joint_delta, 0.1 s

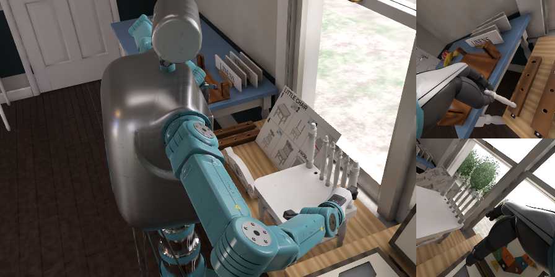R joints 56 91 -83 123 47 -2 25, 416 -300 362, 34 25 -91, 73 54 42, 96, tips 15 -12 123, 21 106 124, 4 106 125. L joints 82 95 -130 102 23 -49 123, 264 623 207, 0 0 -100, -35 -94 0, 7, tips 14 -34 124, 25 -56 126, 6 -55 125. Torso joints 380. Base. Camera -70 -994 1216, 16 79 -59, 97 -25 -7

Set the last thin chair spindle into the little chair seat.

L513554554544539467416493t502486496i498508497m500504498 B500500500
